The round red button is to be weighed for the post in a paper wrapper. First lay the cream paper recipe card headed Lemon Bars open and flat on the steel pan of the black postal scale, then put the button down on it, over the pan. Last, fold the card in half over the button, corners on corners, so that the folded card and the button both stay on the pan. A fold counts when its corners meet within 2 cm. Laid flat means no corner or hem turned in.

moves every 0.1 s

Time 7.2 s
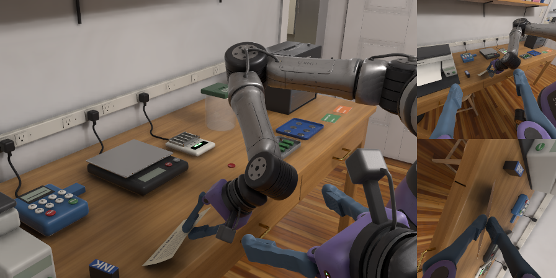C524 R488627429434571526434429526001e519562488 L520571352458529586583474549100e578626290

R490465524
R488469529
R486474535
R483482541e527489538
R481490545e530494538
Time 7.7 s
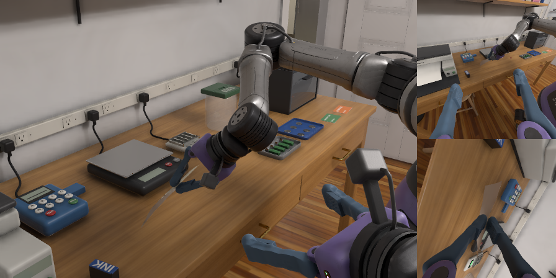C524 R480613448434571526434429526001e530553507 L520571352458529586583474549100e578626290

R480495547e532501537
R480497549e532503532
R480498548
R480498548
R480498548
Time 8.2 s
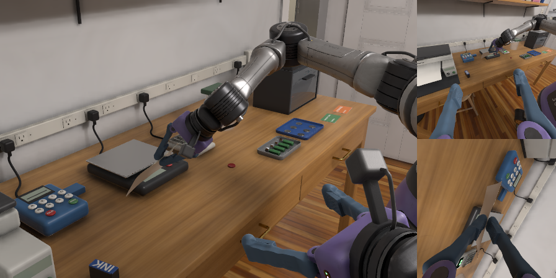C524 R469611474434571526434429526001e547555524 L520571352458529586583474549100e578626290

R480498548
R480498548
R480499548
R480499548e514500507
R479498548
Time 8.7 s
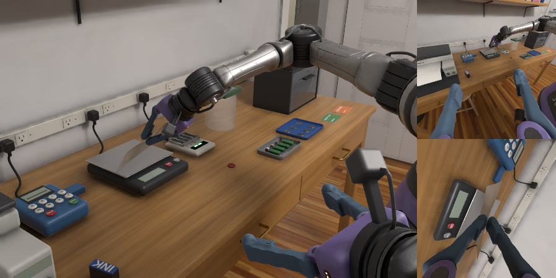C524 R458610501434571526434429526001e559558531 L520571352458529586583474550100e578626290

R480497547
R482498544
R489499528
R496499509
hold
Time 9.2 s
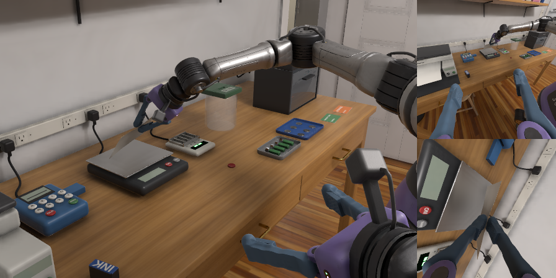C524 R451610516434571526434429526001e561558532 L520571352458529586583474550100e578626290

hold
hold
hold
hold
R500501499
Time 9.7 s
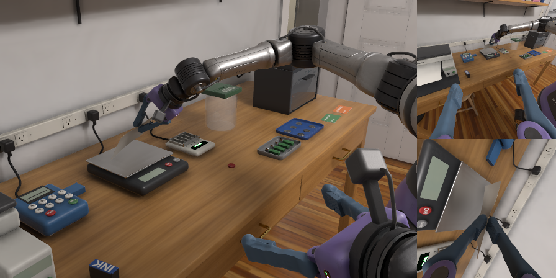C524 R451610516434570526434429526001e561558532 L520571352458529586583474550100e578626290

hold
hold
hold
hold
hold
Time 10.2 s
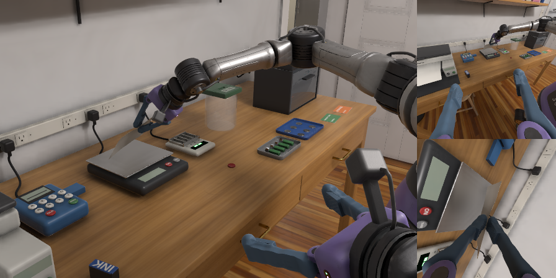C524 R451610516434570526434429525001e561558532 L520571352458529586583474550100e578626290

hold
hold
hold
hold
hold
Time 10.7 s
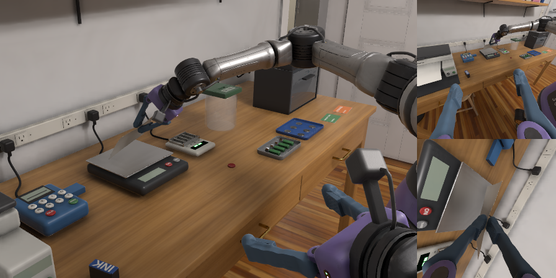C524 R451610516434570526434429526001e561558532 L520571352458529586583474550100e578626290

hold
hold
hold
hold
hold
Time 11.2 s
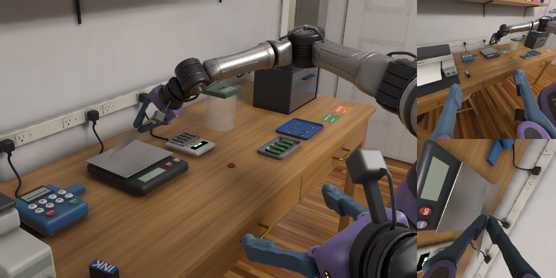C524 R451610516434570526434429526001e561558532 L520571352458529586583474550100e578626290

R499509501
R498519501
R499523500
R502522499
R506520496
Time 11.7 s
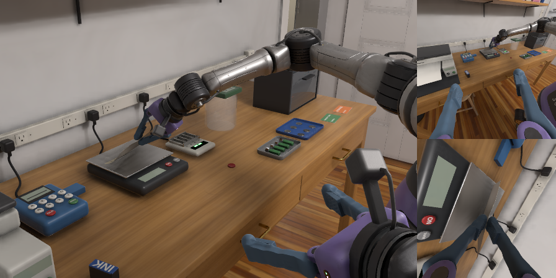C524 R451620516434570526434429526001e559560532 L520571352458529586583474550100e578626290

R509519493
R509519494
R506517496
R505516497
R504515496499500499511
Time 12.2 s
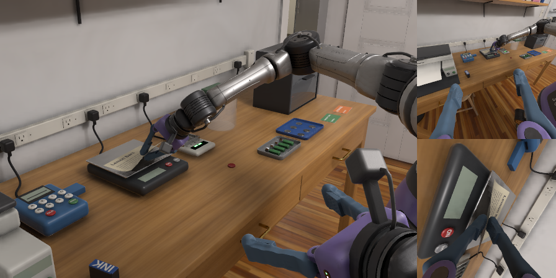C524 R455629513434571526434429526001e559562532 L520571352458529586583474550100e578626290

R501508498499500498500e497497497
R497499501498500496524
R495495502498500495500
R496496502498500494522
R496496502498500494500
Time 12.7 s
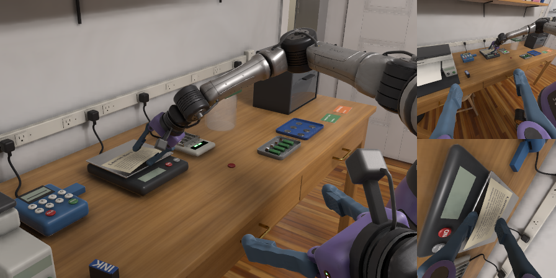C524 R454629513440577523429436528038e557561530 L520571352458529586583474550100e578625290

R496498501498500494514
R495496501498500495500
R497498501498500495500
R497497501
hold
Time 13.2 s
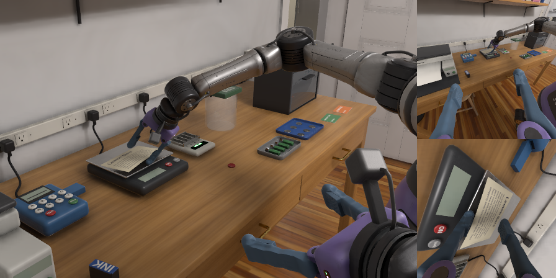C524 R452627514446582521424442530050e554559529 L520571352458529586583474550100e578625290

R500499500500500500500
hold
R501499500
R505491497
R510482493
R516477488
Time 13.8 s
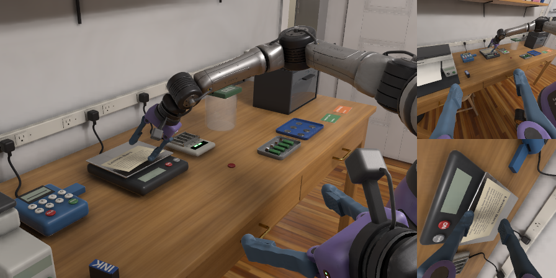C524 R454623512446582521424442530050e556559530 L520571352458529586583474549100e578625290

R522476486499501500500
R528482488497505501500
R531488494495510502497
R529496502492516504500
R525501508489522506496
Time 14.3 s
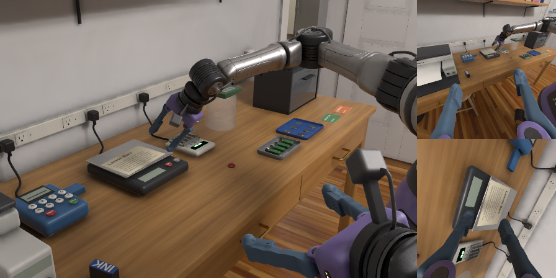C524 R469615508446581523432442545049e568560535 L520571352458529586583474549100e578625290

R525505512488525506500
R526505514488525506500
R526506515488525506500
R526506514488525506496
R526505514488525506500e525509503
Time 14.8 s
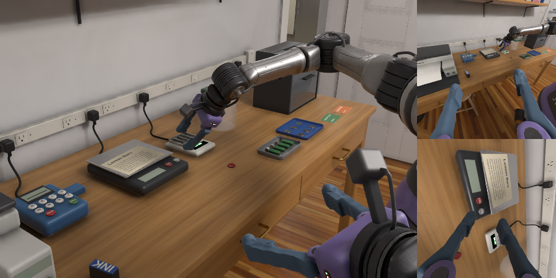C524 R483617516449581529470451582042e581564539 L520571352458529586583474549100e578625290

R526506514488524506500e526512502
R526506514488524507500
R526505514488525507497
R526506514488525506500
R526506514488525506500
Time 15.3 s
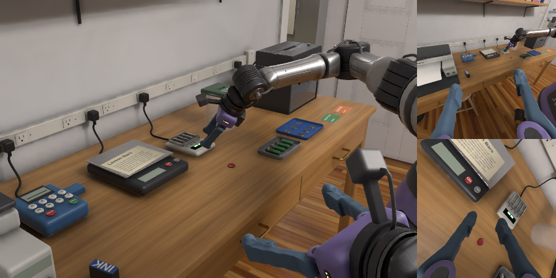C524 R497620523453582534517471594039e595569540 L520571352458529586583474549100e578626290

R526506514488525506500
R526506514488525506497e527513497
R524507513488525506500
R521510511489523506500
R516517509492515504500
